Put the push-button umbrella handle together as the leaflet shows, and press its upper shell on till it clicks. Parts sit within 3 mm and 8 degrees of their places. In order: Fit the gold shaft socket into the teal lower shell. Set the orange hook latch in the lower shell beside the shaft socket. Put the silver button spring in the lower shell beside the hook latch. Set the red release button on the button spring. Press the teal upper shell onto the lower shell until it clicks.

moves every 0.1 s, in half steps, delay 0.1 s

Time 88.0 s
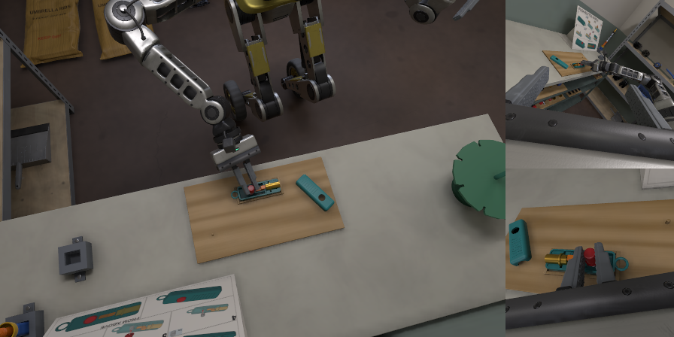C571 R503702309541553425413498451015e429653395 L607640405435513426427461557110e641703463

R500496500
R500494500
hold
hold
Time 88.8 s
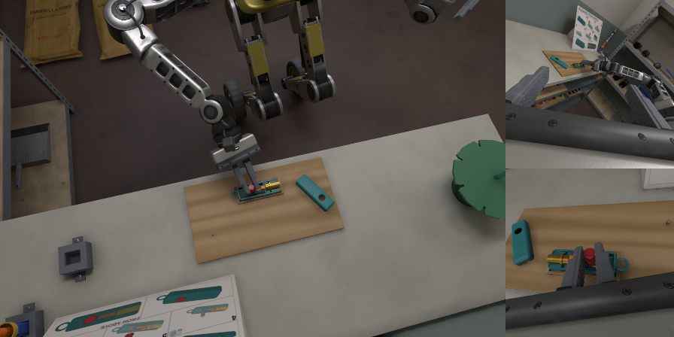C571 R504701309542553426413499450015e428653395 L607640405435513426427461557110e641703463

hold
R498500501499500498500
hold
hold
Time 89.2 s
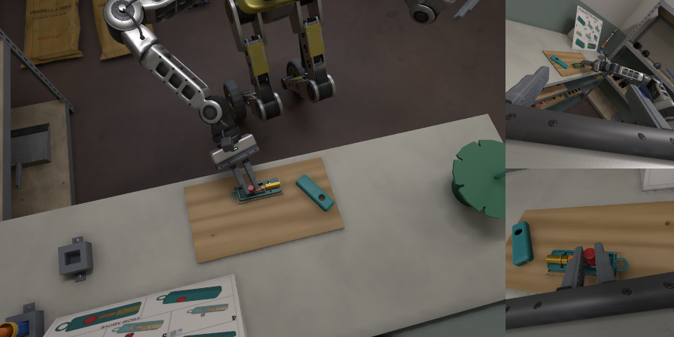C571 R503701309542551425413500451015e428653396 L607640405435513426427461557110e641703463

hold
R500502500
hold
R500504500
R500506500501500497500
R500506500
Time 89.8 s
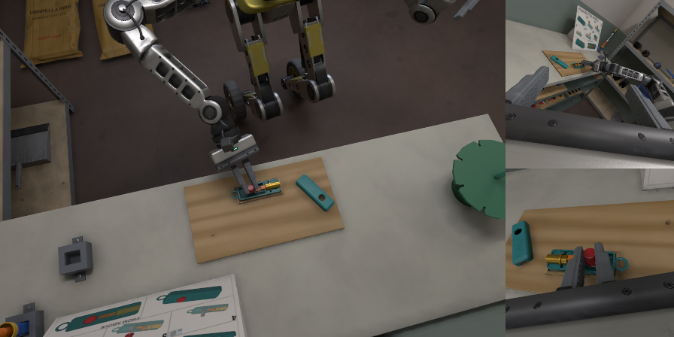C571 R503702309542551425413500451015e428653396 L607640405435513426427461557110e641703463

R500504500
hold
hold
R500502500
hold
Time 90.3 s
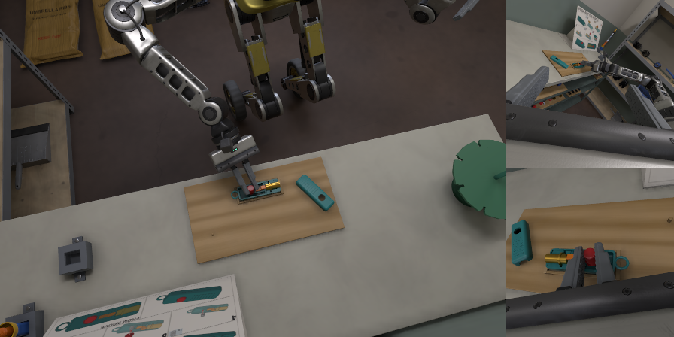C571 R503703309543551425413501451015e428654396 L607640405435513426427461557110e641703463

R500504500
R500504500500500500511
hold
hold
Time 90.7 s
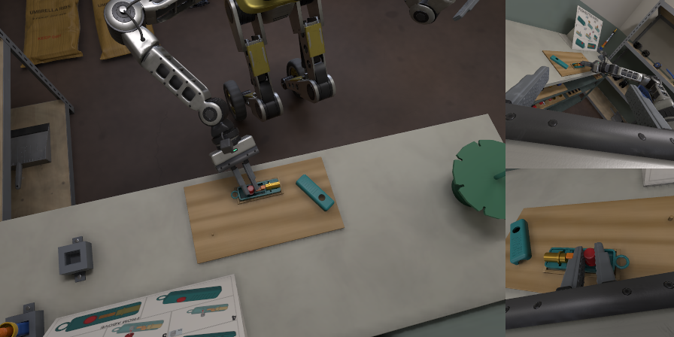C571 R503703309543551426413501451024e428654396 L607640405435513426427461557110e641703463

hold
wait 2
R500490500
R500478500
R503464501500498500500
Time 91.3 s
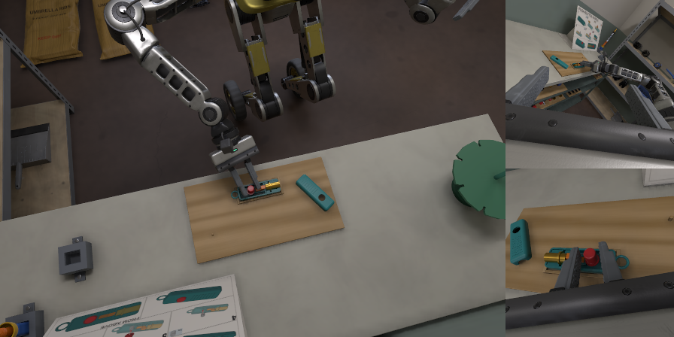C571 R503703309543551426413501451026e428654396 L607640405435513426427461557110e641703463

R509458501500498500533
R530462501503494503500e516474485
R554472500506490504500e530472468
R577488499507486506500e547470455
